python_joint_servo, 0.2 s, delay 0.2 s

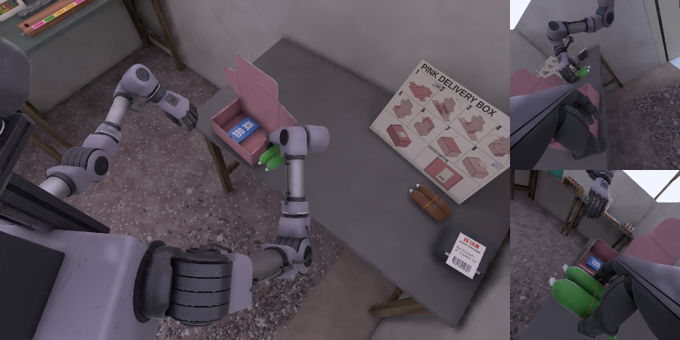R joints 18 27 100 57 -87 -39, 528 -321 920, 2 6 -100, 64 76 6, 65, tips 15 6 124, 24 86 125, 5 87 125, -14 86 121, -35 81 110. L joints 54 -4 37 -143 97 78, 603 24 954, 4 -6 -100, 29 95 -5, 31, tips 15 -23 124, 23 -70 125, 5 -70 125, -13 -70 122, -33 -71 109. Torso joints 482. Base. Camera -6 -350 1810, 46 10 -88, 10 -99 -6
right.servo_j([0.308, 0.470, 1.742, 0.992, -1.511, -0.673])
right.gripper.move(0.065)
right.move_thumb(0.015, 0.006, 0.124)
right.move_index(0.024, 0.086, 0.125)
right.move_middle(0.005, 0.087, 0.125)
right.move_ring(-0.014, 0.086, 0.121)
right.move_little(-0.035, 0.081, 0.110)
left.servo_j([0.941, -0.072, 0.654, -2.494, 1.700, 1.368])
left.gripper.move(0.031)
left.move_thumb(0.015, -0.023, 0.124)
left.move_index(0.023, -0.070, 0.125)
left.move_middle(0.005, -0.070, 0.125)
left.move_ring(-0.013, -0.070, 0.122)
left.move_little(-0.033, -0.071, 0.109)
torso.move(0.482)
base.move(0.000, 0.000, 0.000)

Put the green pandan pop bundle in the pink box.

right.servo_j([0.485, 0.154, 1.580, 0.625, -1.520, -0.779])
right.gripper.move(0.050)
right.move_thumb(0.014, 0.015, 0.124)
right.move_index(0.024, 0.082, 0.125)
right.move_middle(0.005, 0.084, 0.125)
right.move_ring(-0.014, 0.084, 0.121)
left.servo_j([0.943, -0.072, 0.650, -2.493, 1.699, 1.368])
left.gripper.move(0.032)
left.move_index(0.023, -0.069, 0.125)
left.move_middle(0.005, -0.070, 0.126)
left.move_ring(-0.013, -0.071, 0.122)
